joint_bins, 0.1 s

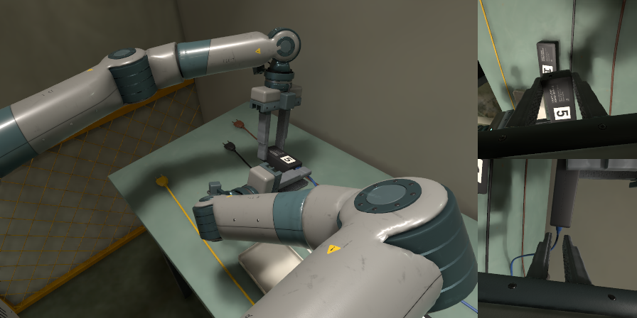R joints 93 5 -122 110 14 -92 35, 700 42 134, 95 4 -31, 31 -2 95, 20. L joints 89 19 -87 54 -77 102 -53, 709 158 139, -30 -11 -95, 95 0 -31, 50. Torso joints 670. Camera 297 -308 663, 42 63 -65, 77 -63 -11

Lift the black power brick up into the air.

128 125 127 125 129 129 129 39 128 128 128 128 128 128 128 79 129
